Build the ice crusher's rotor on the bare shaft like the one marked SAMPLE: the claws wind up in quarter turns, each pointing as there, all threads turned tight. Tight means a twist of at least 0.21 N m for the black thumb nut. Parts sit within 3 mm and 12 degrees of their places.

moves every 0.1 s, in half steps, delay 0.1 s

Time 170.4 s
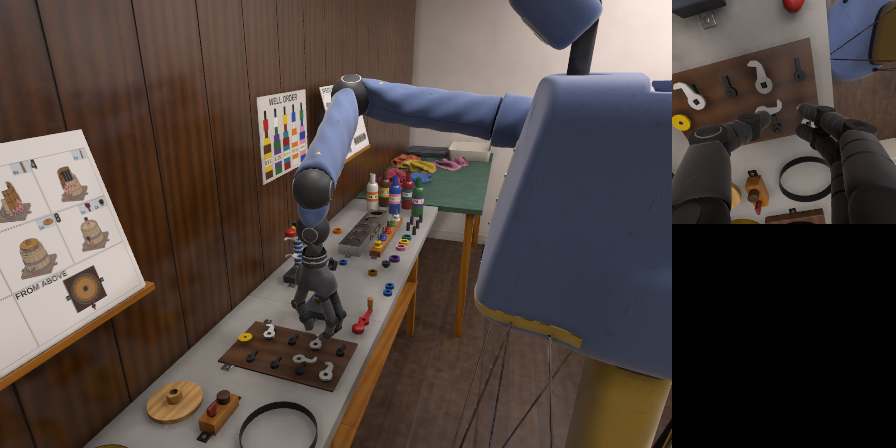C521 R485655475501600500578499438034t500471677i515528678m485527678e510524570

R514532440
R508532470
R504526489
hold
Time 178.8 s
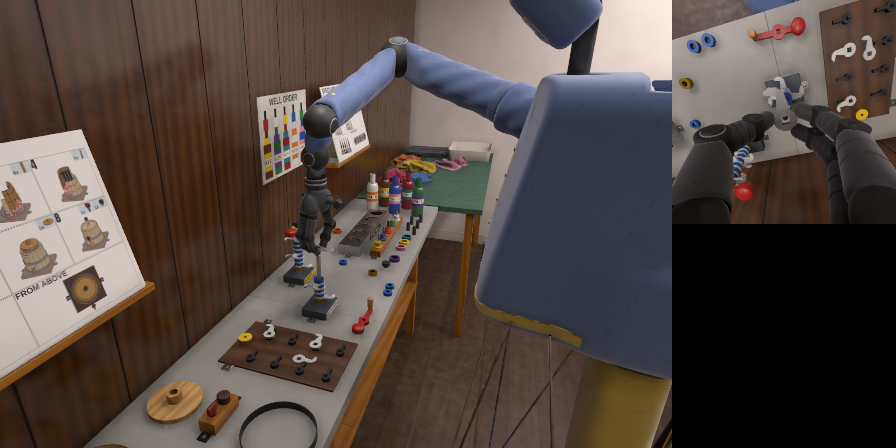C521 R483626541500600500438500421022t500477676i515522678m485520678e548498616

R501526497e495516503
R501526497
R501520497
R500520496
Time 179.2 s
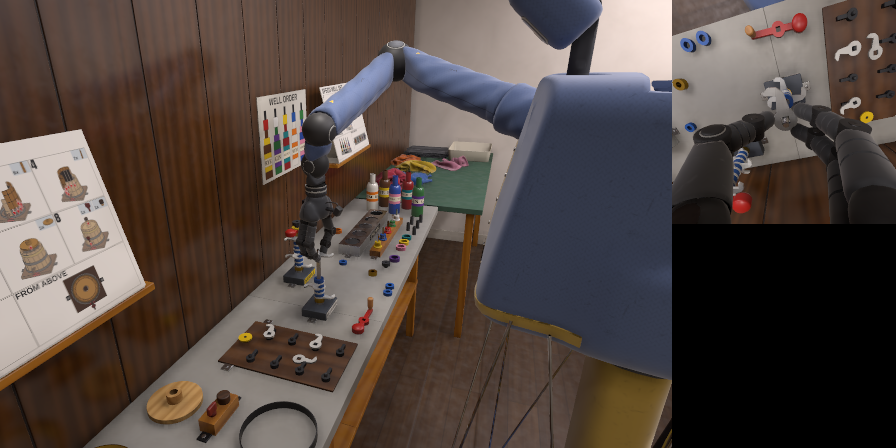C521 R483632541500600500438500421022t500477676i515522678m485520678e547501616

R501526497
R501542497
R501558497
R501560497e485544501
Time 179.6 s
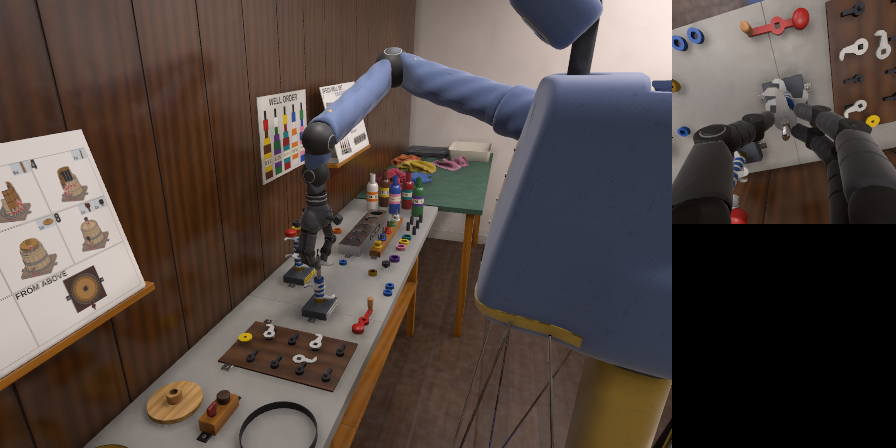C521 R483639541500600500438500421022t500477676i515522678m485520678e545505616

R501552497i500493498m500495499e489532501
R500534496
R501520497
R501508497
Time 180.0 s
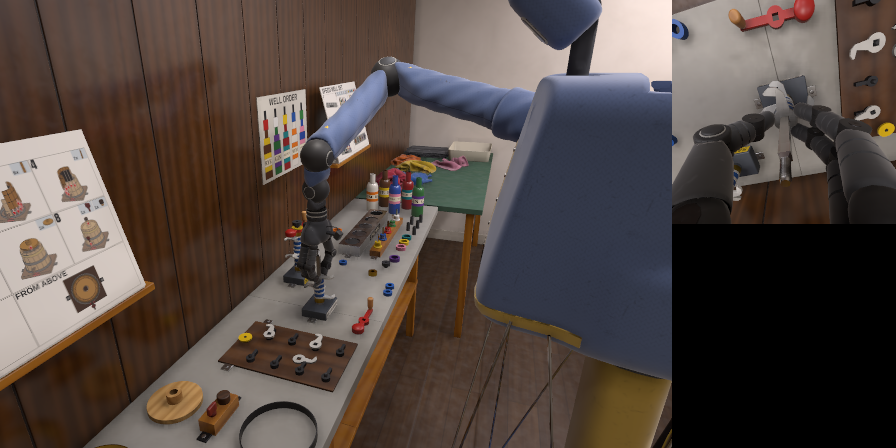C521 R483649540500600500438500421022t500477676i515522678m485520678e542512616

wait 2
Rt500506498i500495499m500496499
Rt500502500i500498500m500499500
Rt500499500i500501500m500501500
Rt500498500i500502500m500502500
Rt500497500i500504500m500504500
Rt500497500i500504500m500504500
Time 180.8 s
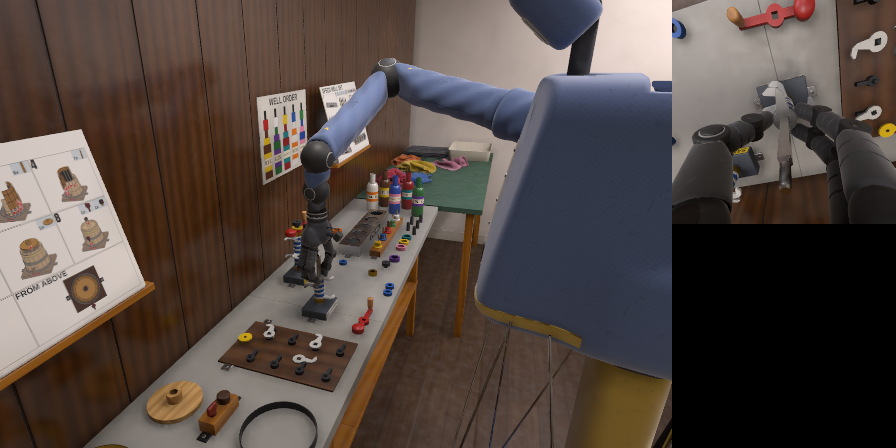C521 R483650540500600500438500421024t500475677i515522678m485521678e542513616

Rt500497500i500505501
Rt500499500
R503496496t500501500m500499500
R507484492i500502500m500499500
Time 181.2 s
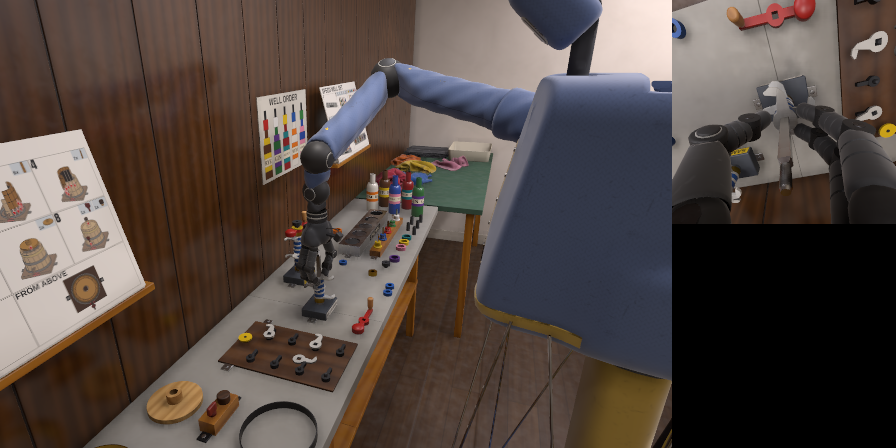C521 R483650540500600500438500421031t500471677i515526678m485525678e542513616

R517470485500502500500
R538466473500506500500i500500499m500502500
R561470465500510500500i500499500
R578472478500516500500t500499500e529484524
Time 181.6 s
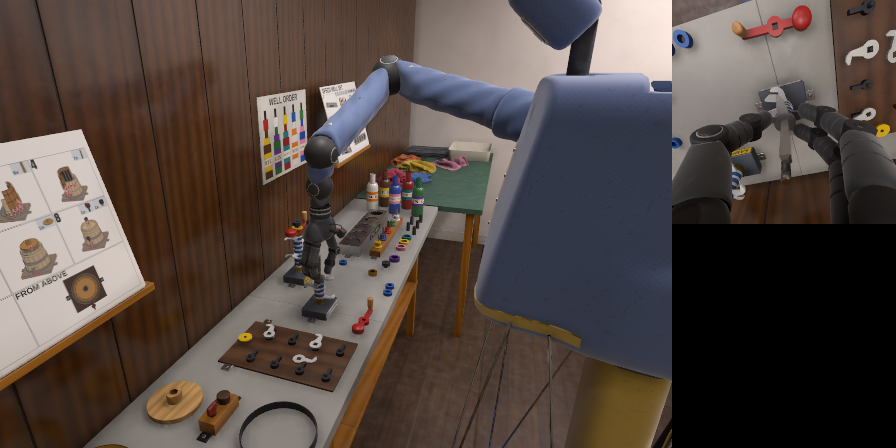C521 R487646538500600500437500423030t500473677i515527678m485524678e543511617

R592474507500522500500e552484544
R604482542500528500500e578494567
R610492563497532499500e600506581
R608514573497534499500e605520581
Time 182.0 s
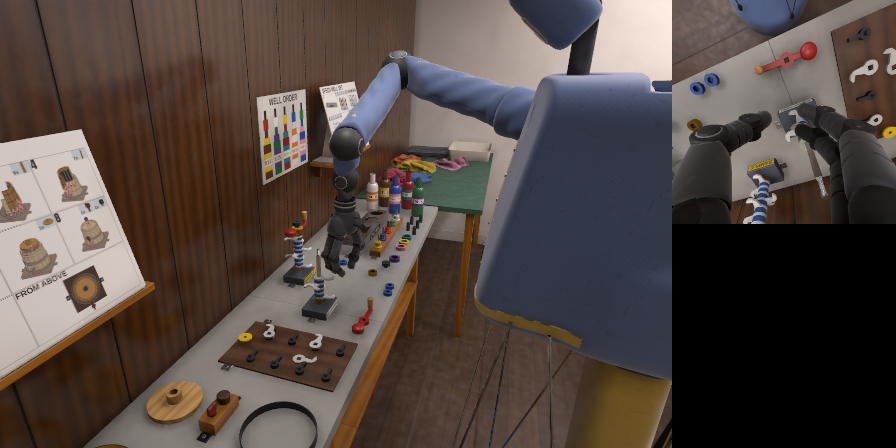C521 R505641539499600500426499433032t500472677i515527678m485526678e553508624

R605536572500536500500e599536575
R597558565500534500500e594554568
R589570558499530498500e588564560
R574572549499524498500e576564548
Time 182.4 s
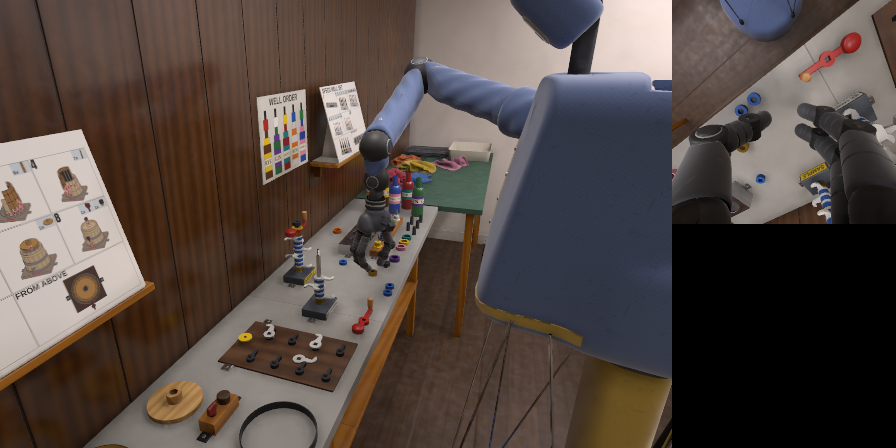C521 R527648554498600499411497454032t500472677i515526678m485526678e574514640

R557566537502518499500
R534554520502512499500
R516542506
R504522498
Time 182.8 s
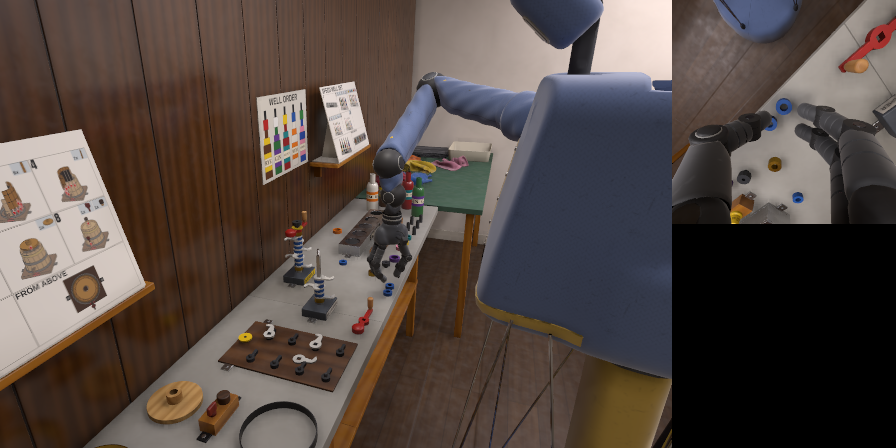C521 R539662563498600499406498467032t500472677i515526678m485526678e585526648

R501506497501500502500
hold
hold
hold
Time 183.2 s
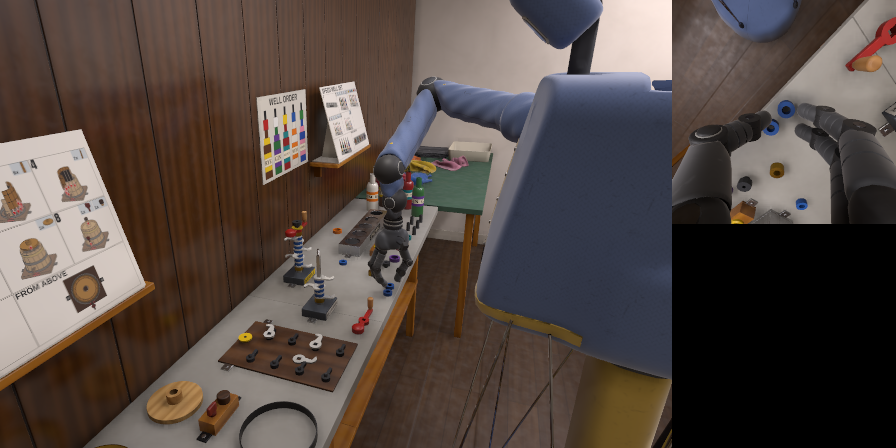C521 R540666563498600499406498467032t500472677i515526678m485526678e586529648

hold
hold
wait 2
R499518498
R497538499e496530500
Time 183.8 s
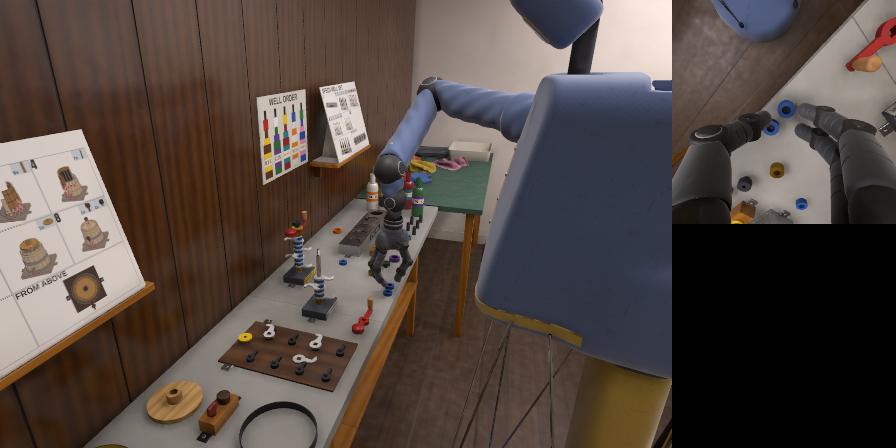C521 R540666563498600499406498467032t500472677i515526678m485526678e585529648

R496542497e493532499
R496532497e498526501
R501524497e504522503
R503520496
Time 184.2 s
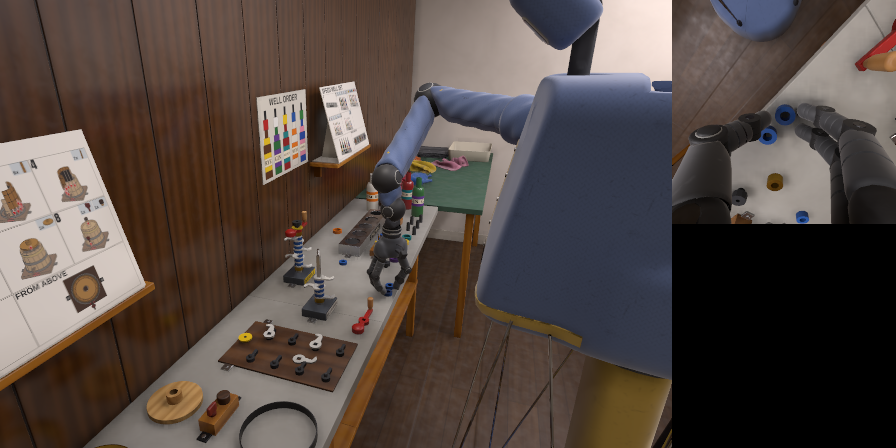C521 R539673563498600499406498467032t500472677i515526678m485526678e583534648

R501512497
hold
Rt500504501i500495500m500495500
hold
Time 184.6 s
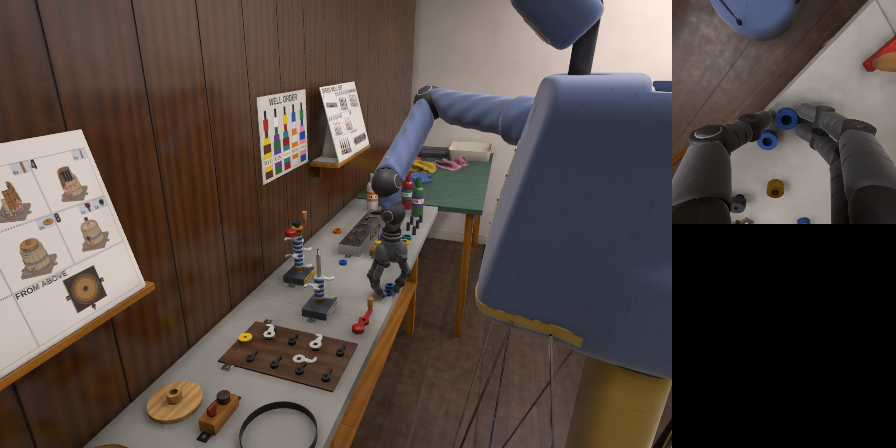C521 R539676564498600499406498467031t500472676i515526678m485526678e582536647

Ri500495500m500495500
Rt500505500i500495500m500495500
Rt500506500i500495500m500495500
Ri500495500m500495500
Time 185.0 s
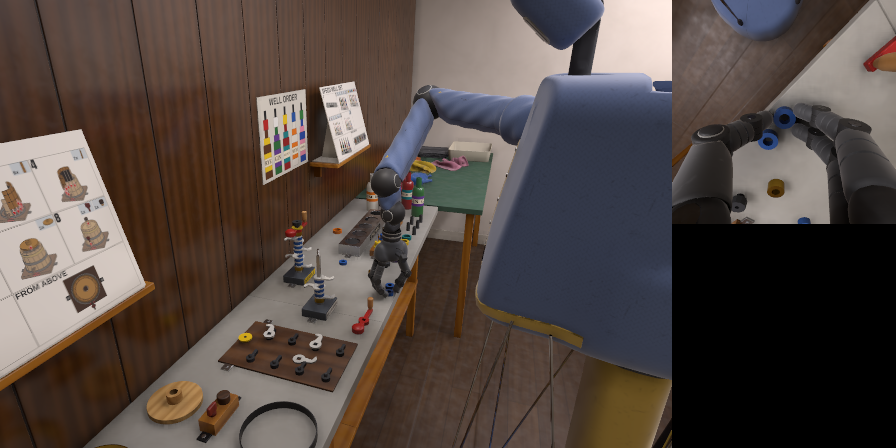C521 R539676564499600500406499467024t500474677i515521678m485521678e582536647

Rt500501500i500499500m500499500
Rt500504498i500498499m500498499
R498506496t500507497i500497498m500497498
Rt500507498i500497499
hold
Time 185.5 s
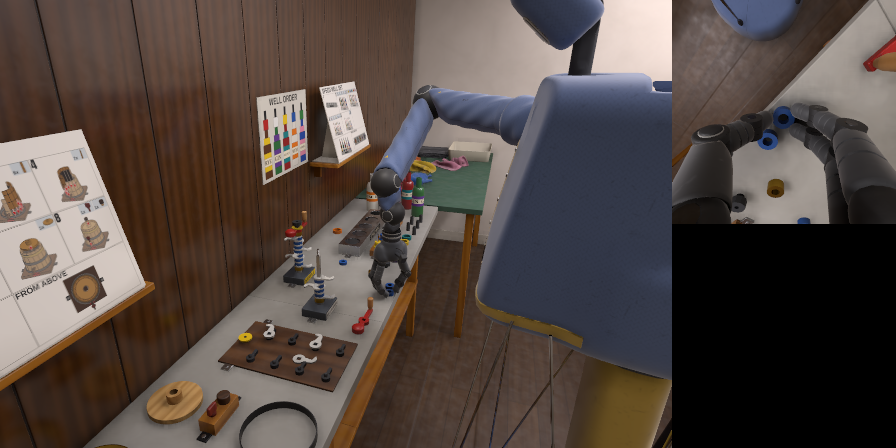C521 R539676564499600500406499467021t500474676i515518678m485518678e582536647

hold
R498494496
R498484496
R501466497
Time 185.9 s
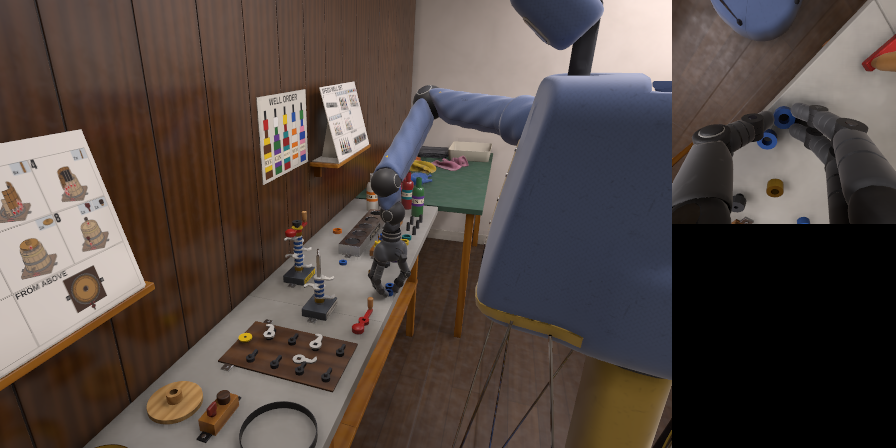C521 R539675564499600499406498467020t500476676i515518678m485518678e582536647

R498448496
R482424491e502446495
R464406484e490428487
R441394477e475420476
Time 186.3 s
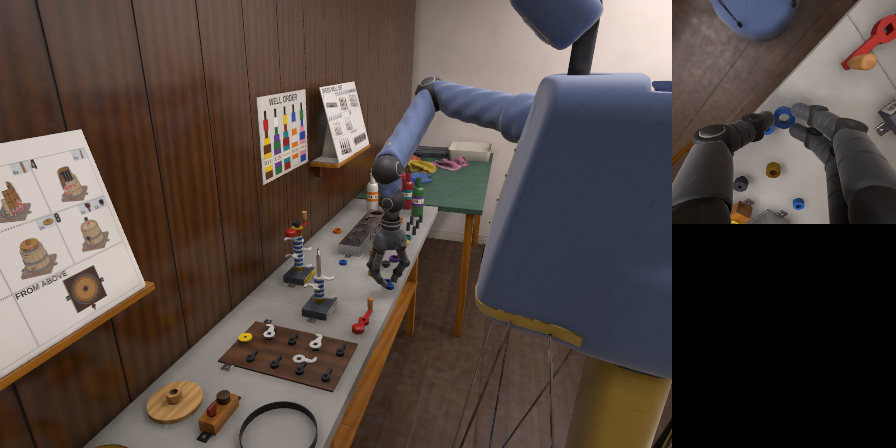C521 R537663563498600499406497467020t500476676i515518678m485518678e584529647

R426394475501500497500e466422470
R418396472e461424463
R416398471501500497500e462426462
R413400470
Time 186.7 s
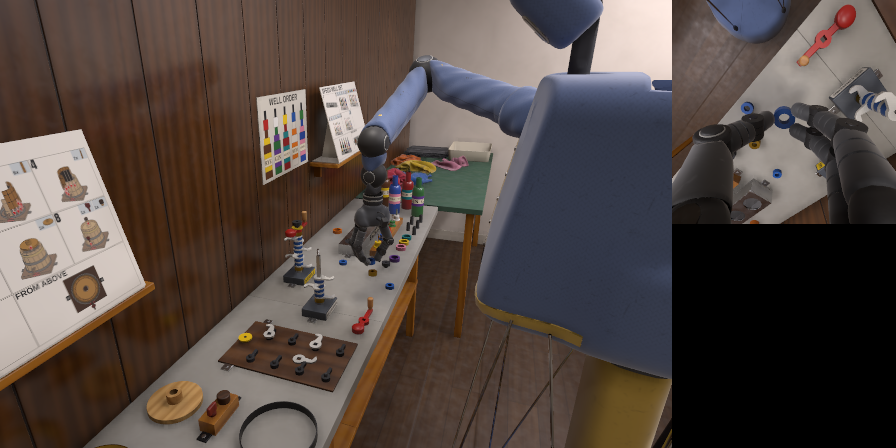C521 R521641558499600499406499467020t500476676i515519678m485518678e576512641

R409404468
R405414467502500499500
R404430466e447458448
R404458466e440476449
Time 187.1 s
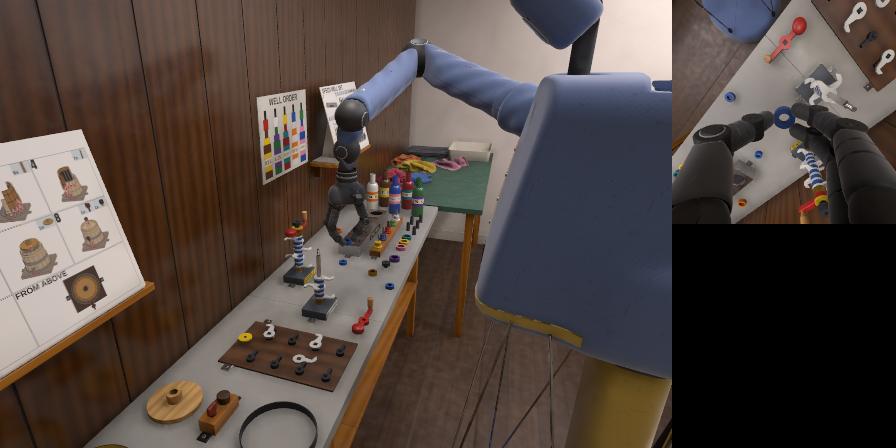C521 R502622552500600500406500467020t500476676i515519678m485518678e567499631

R412484469500500500500e443492454
R433502476e453508467
R455506484i500496498
R478502491
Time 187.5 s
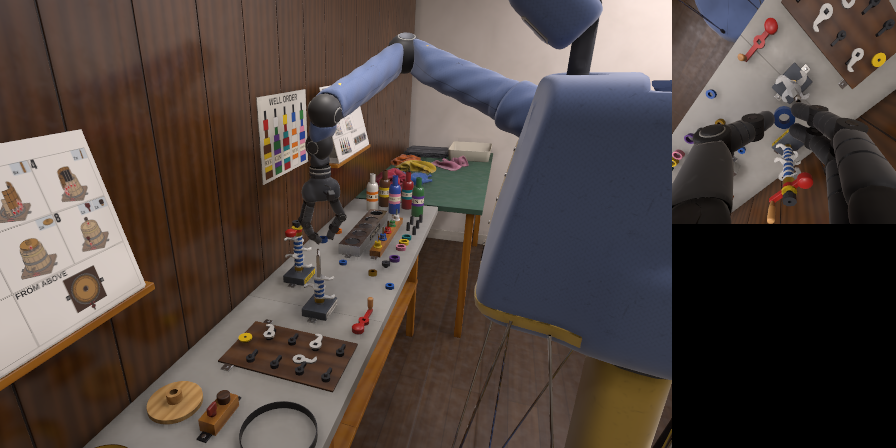C521 R485620546501600500406501467020t500476676i515519678m485518678e555495621

hold
hold
R501500497
hold
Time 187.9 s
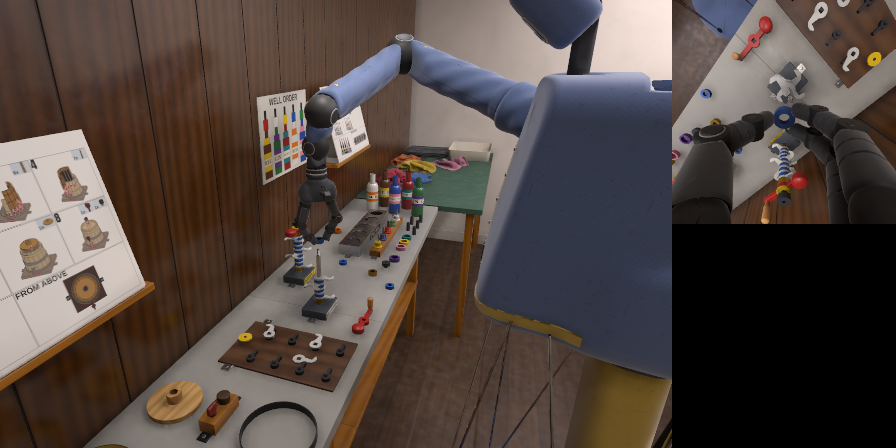C521 R484620545500600500406500467020t500476676i515518678m485518678e553496619

hold
hold
R501498497
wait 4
R501498497
hold
hold
R500502480
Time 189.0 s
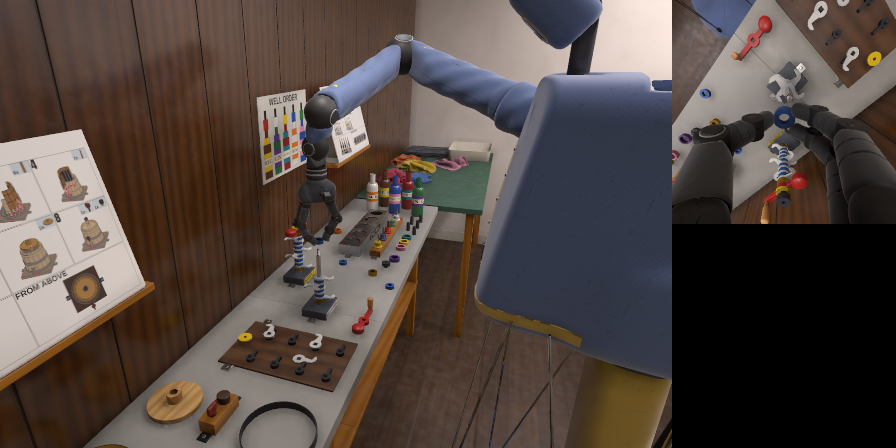C521 R483620545500600500406500467020t500476676i515518678m485518678e553496620

R498506463
R497512466
R499514483
R502520495
